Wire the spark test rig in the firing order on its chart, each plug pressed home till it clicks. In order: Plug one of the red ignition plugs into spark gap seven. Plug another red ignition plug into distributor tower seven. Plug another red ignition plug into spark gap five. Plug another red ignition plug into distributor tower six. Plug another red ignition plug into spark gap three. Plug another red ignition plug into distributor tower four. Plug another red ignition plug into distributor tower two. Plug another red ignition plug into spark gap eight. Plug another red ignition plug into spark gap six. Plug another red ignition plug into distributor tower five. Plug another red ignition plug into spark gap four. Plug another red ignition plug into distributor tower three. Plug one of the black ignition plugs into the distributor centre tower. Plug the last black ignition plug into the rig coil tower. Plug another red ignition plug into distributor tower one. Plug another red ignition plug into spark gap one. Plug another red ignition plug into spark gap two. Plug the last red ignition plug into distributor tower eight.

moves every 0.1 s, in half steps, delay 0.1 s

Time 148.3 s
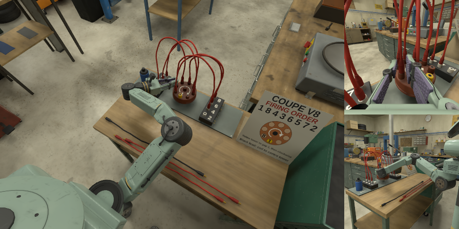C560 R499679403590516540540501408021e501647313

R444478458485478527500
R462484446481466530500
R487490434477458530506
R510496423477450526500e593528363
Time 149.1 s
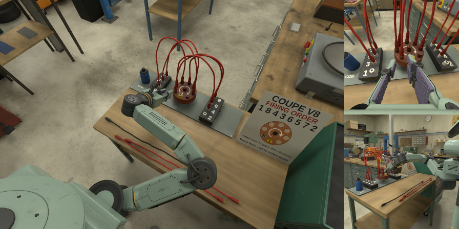C560 R491675377549556567581500441027e524652273

R543504416477446510500
R543506416475446509500
R543506416471446507500
R543508414470446503500
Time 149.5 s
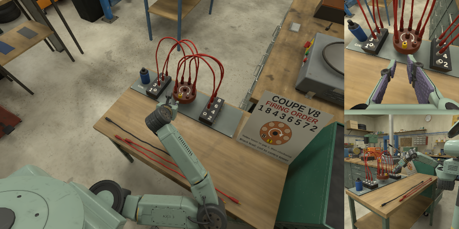C560 R499676359517570569597500477027e529669244

R541510414470448501500
R544514412466448498500
R541516414464450494500
R542516412463450490500e494480481
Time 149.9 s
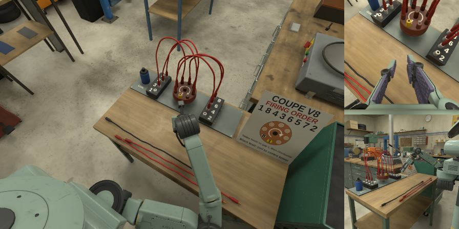C560 R507678340492584554599500515027e528677234

R542518412463454486500e484444462
R542520410464454482500e472416445
R540522408464456478500e462404444
R538526408464458476500e457412447
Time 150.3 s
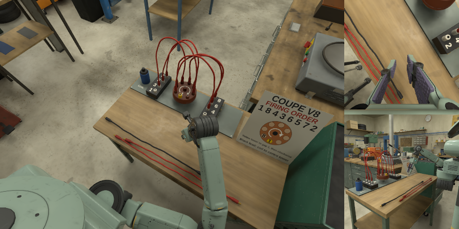C560 R515681321487596526588499548027e524667226

R538528408467458472500e453422449
R538532406467458468500e453440449
R534540411473462469500e465480450
R528552425479466474500e473506449
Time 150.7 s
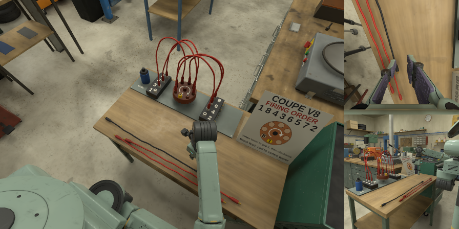C560 R523688301502600499568499573027e514651215

R522556444484474480500e470494457
R511550473491488489500e478486476
R501534494e493494493
R498522502e500502498
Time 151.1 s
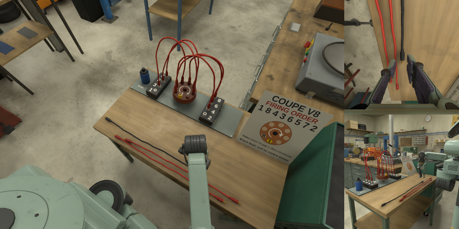C560 R527698289517598489554500584027e509650206

R500510502
hold
hold
hold
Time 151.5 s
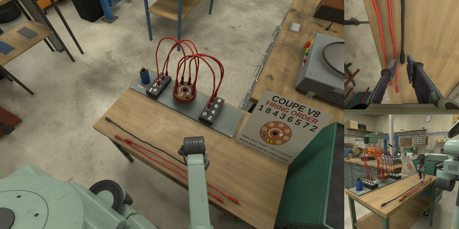C560 R527701289518598489554500584027e509650206

R504506500505500509500
R510514499510498515500
R514522500514498522500
R512528499514498524500
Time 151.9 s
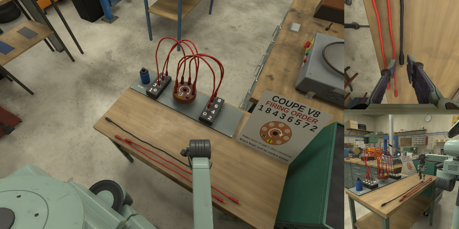C560 R528703289510599494553499585027e509654205

R508534499508500517500
R504534500505500509496
R500522502
R500508504
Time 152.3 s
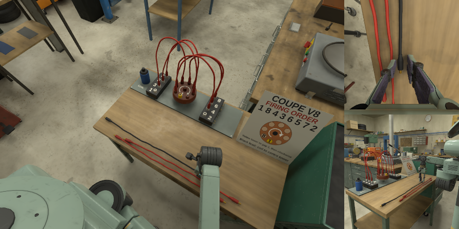C560 R530710289499600501553500585025e510663202

R497500506
R497500506498498498500
R495502506496498496500
R495504506495500491500
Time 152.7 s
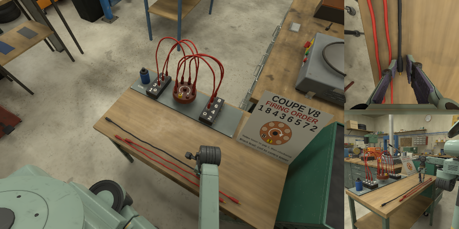C560 R529711290501600500552500585023e511663203

R495504506488500479500
R496504504483500470500
R496504502488500477500
R498502500495500489477
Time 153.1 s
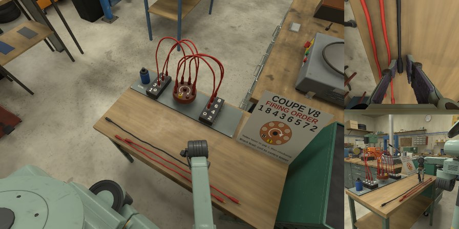C560 R528711291516598490552500585023e511657207

hold
hold
hold
hold
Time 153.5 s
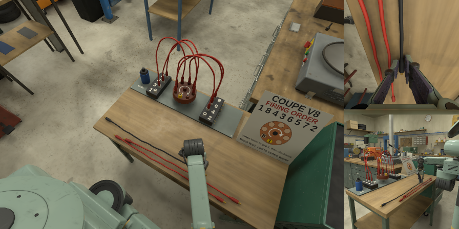C560 R528711291518598489552499585014e512655208

hold
hold
hold
R500480500
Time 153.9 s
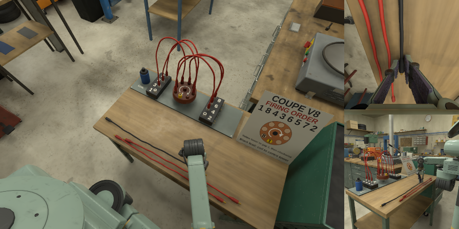C560 R528711291518598489552499585014e511655208

R500454502500502502500
R495426512503512506500
R487412523507524511500
R478420538510536515500
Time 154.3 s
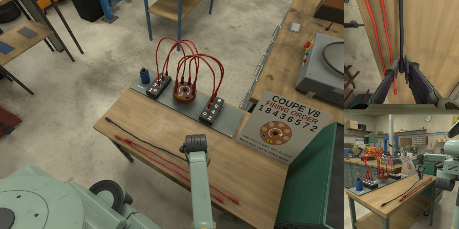C560 R527700293515598490557500582014e511651209

R473432549516548518500e508476535
R470448555520554518500e517500532
R468456555522558518500e514504522
R468462555524556517500
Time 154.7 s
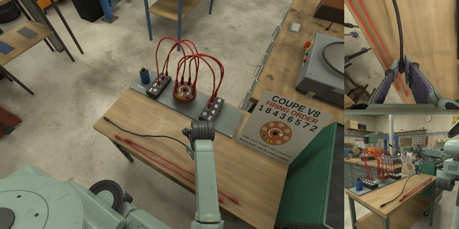C560 R522686303501600500582499557014e513646215

R468462557527554513500
R467464561531552511500e502506498
R469466565535550510500e510524499
R472468573541548508500
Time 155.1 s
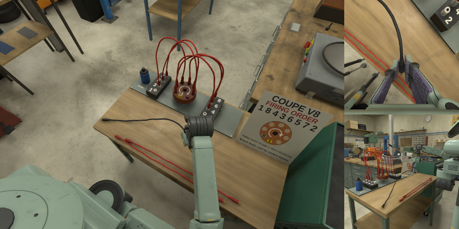C560 R515678316496598522598499520014e513645217

R473470580544544505500
R477470586548538501500
R482472595555532498500
R487476603559526492500e504506500
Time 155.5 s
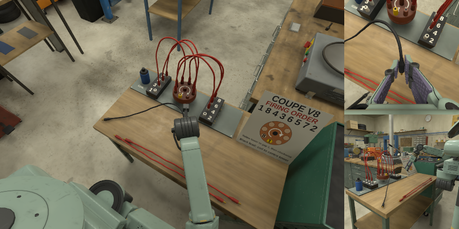C560 R510672334506586552599500489014e513646217

R489480605559522490500e522526518
R492484608558516488500e528528535
R496488614558514488500e529520551
R498490610552510487500e533522566
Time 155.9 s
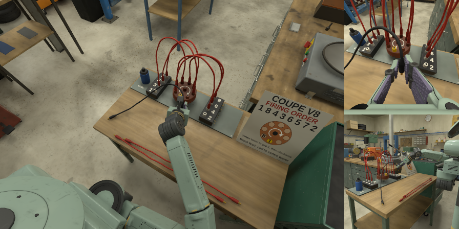C560 R509668357521557579597500474014e517649221

R501494605544506487500
R506504597533504490500
R512510594525502493500
R519514585517500494500e524552579
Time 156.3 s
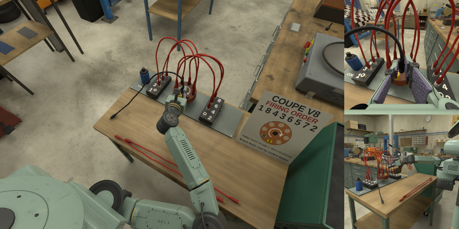C560 R510667379528531591595501470014e525657238

R520518573513498495500e515544562
R516524556508498497500
R512526538504498498500
R506520519
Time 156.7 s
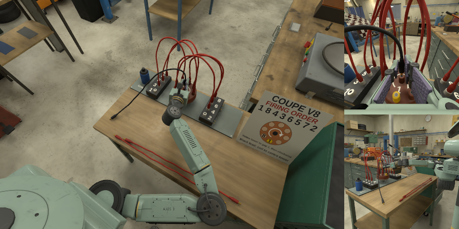C560 R514671393528523593596501471014e529666251

R504510504500500498500
R500502500
hold
hold
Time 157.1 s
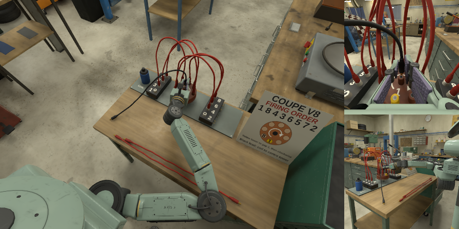C560 R515673395528523593596500472014e530669254

hold
R500508500502500500500
R498514500504500498500
R498516500504500498500
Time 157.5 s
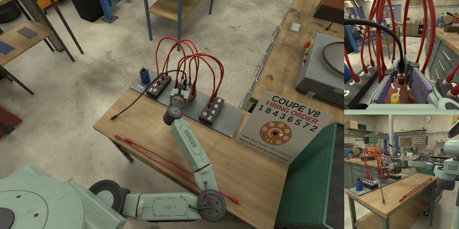C560 R515674395528522594596500472014e530670254

R498514500
R500514500
R500516502e500506502
R500522502e500506502
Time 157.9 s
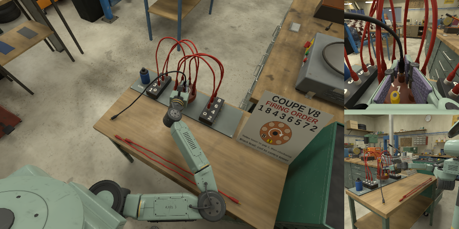C560 R515677395528520594596500471014e531675254

R500524502
R502526502
R502528502
R502518504
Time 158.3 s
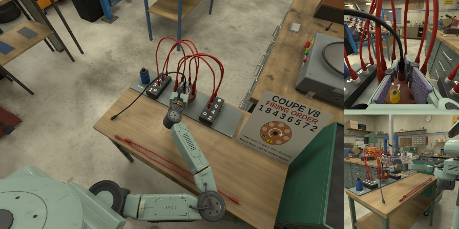C560 R515679395528518594596499472014e531677253

R500506504
R500502504
R500498502
R500496502
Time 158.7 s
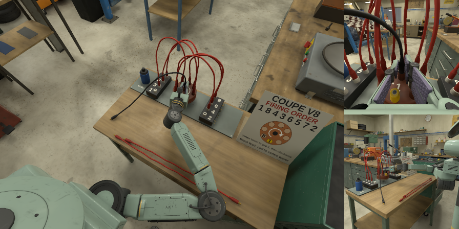C560 R515679395528520594596500471014e531677254

hold
hold
hold
hold
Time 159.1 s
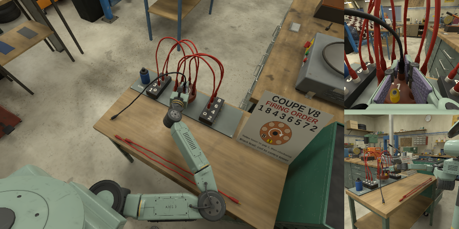C560 R515679395528521594596500471014e531676254

hold
R500496502502500500510
R500496502502500500507
hold
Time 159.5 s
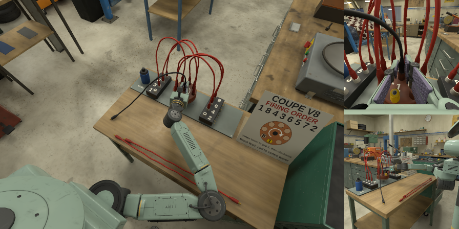C560 R515678395528520594596500471017e531676254

hold
R499500488
R493496469
R486488446494500501500e495470453
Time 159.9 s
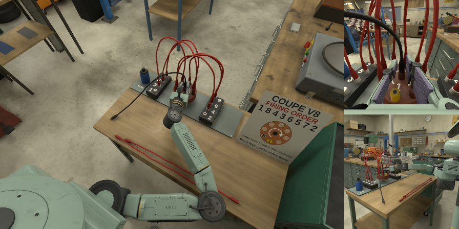C560 R514678393528520594596500471021e531676253

R480482425485504504500e489434438
R468480408475508507500e477402435
R452480400467512510500e464382444
R427488416460518514506e471398493
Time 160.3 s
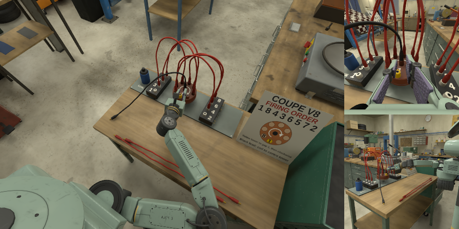C560 R508675377530533589595500468021e528665241

R397496445460524516500e484426571
R376504475462526516500e495458644
R372506492466526514500e488480688
R369510498468528517500e462464687
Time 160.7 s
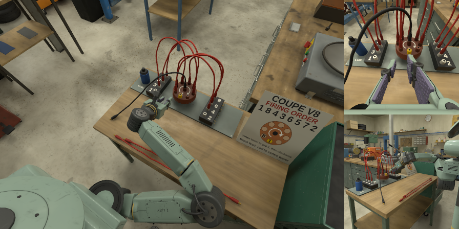C560 R486674367538558572588501452027e524649253

R367514500468528519500e432442666
R367516500465526522500
R375518501465522524500
R373524500465522528500
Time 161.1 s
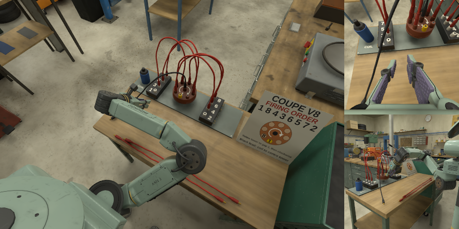C560 R459677367539579548577500436027e513640288

R375528501464520532500
R377534501464518534500
R385538502466516537500e445534583
R393548501470516535500e458546572
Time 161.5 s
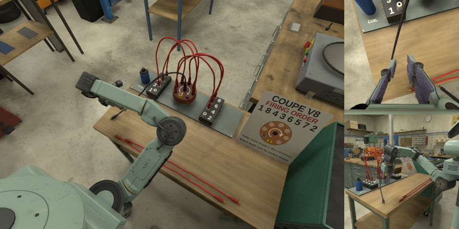C560 R432683368524595521567499425027e497637310

R409560500474514531500e470552559
R436562501484510522500
R472554503493504511500
R496536502
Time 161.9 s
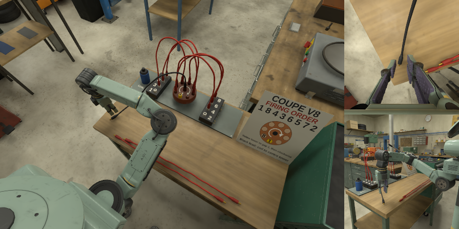C560 R415695369506600504560499420027e490647323

R502522500
R502510500
hold
hold
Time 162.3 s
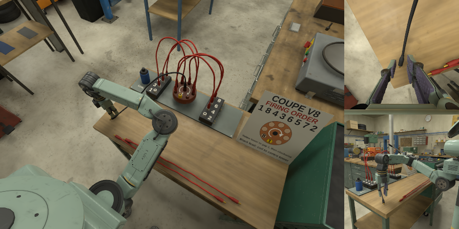C560 R416699369505600504560500420027e491649324

hold
R500508500502508498500
R500516500502518498500
R498522498502524496500
R498528498502526496500
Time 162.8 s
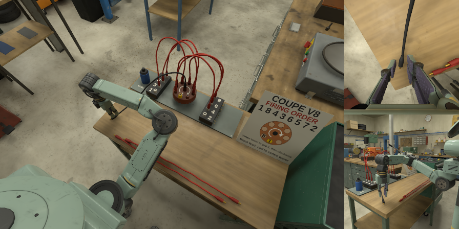C560 R416701369506600504555500416027e491649323

R498534500502520498500
R500536502
R500526500500502500500
R500514500500500500473
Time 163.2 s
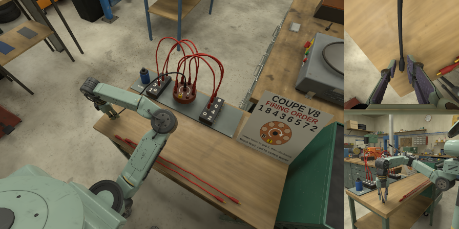C560 R415708369509600504543500410027e490650324

R500506500
hold
hold
hold
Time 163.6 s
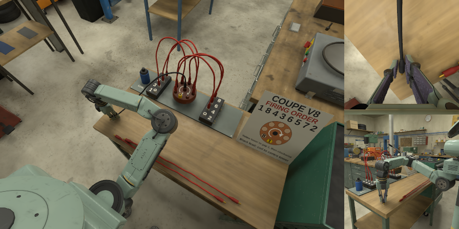C560 R415710369509600504543500410015e490651325

hold
hold
hold
R500478500
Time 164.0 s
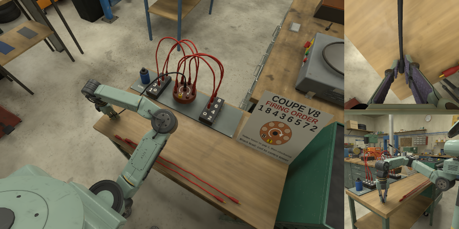C560 R415710369509600504543500410014e490651325

R502452500500500498500
R507422509502492496500e489472493
R512404521503482494500
R524404543507466489500
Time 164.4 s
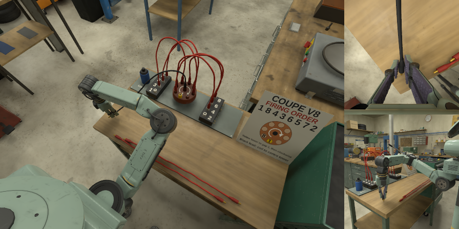C560 R416700369510599505545501411014e489647323

R534416558512450483500
R541430567518444480500
R543440569522448478500
R543446569533456475500e512484481
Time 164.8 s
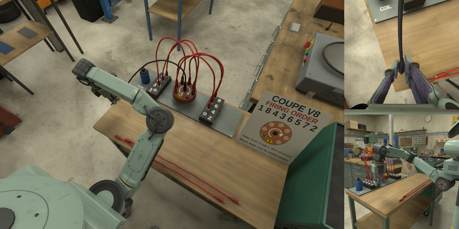C560 R423682380516597517571500429014e487641321

R541452567541464472500e521504488
R540460563549476471500e527512489
R538468560553486472500e527520493
R536474558557492472500e525520493
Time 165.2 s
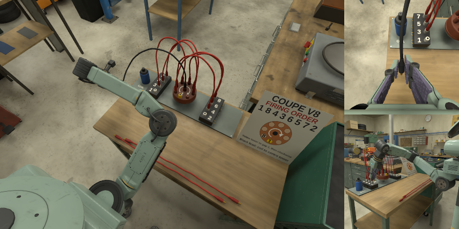C560 R432671394527584547587500451014e490640319

R534480560557496472500e522530500
R539486569557498474500e520530500
R542492579553498476500e516522500
R541500583540498480500
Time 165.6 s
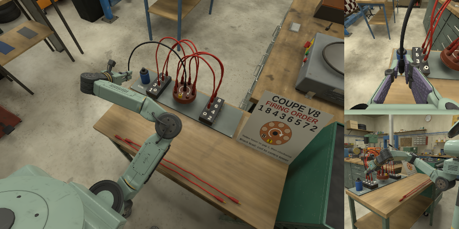C560 R440667407540552576589500454014e495646318

R539508583528496487500
R538516578519496492500
R533520568510498497500
R522524553506498499500
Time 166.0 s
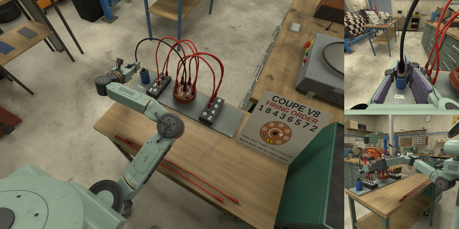C560 R450668425543529585589500455014e497650319

R514526536504498498500
R508520519504498498500
R501510506
R500504500
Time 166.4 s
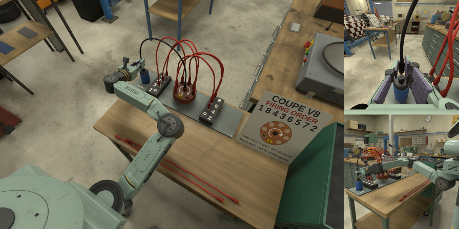C560 R454672433543526587590500456014e496654321

hold
hold
hold
R500506498
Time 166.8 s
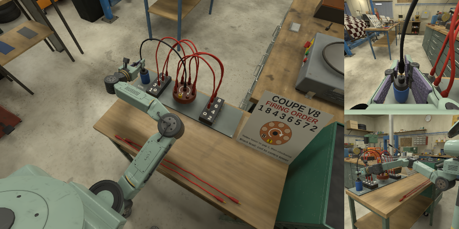C560 R454672433543525587590500456014e497655321

R500510498502500500500
R500514500
R500514500
R500514500
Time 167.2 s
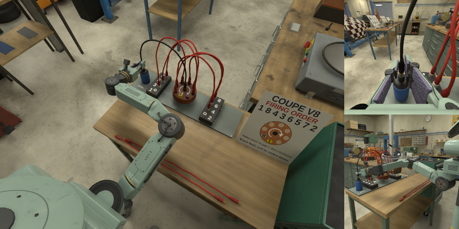C560 R454675433543525587590501456014e497656321

R500516500
R500522500
R500526500498500500500
R500524500
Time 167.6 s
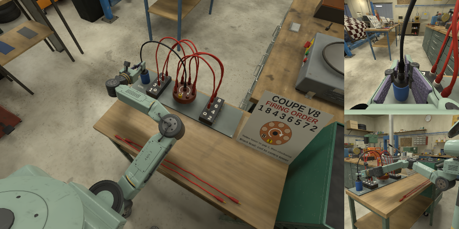C560 R454677432543523587590501456014e497657322

R500526502e498502502
R500520502
R500506502
R500500500
